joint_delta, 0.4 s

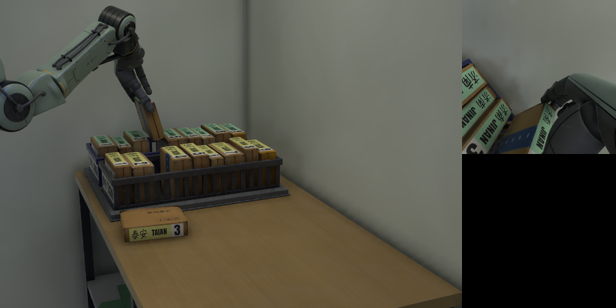R joints -23 23 98 21 -80 -64, 644 313 204, 43 -4 -90, 13 99 2, 115, tips 19 -13 147, 28 130 145, 5 129 149, -16 125 146. Torso joints 678. Base. Camera 68 -1221 521, 46 84 -27, 88 -48 -1

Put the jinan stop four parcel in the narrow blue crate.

R495490514497498505493t498506501i500492503m500487502r500499500 B500500500
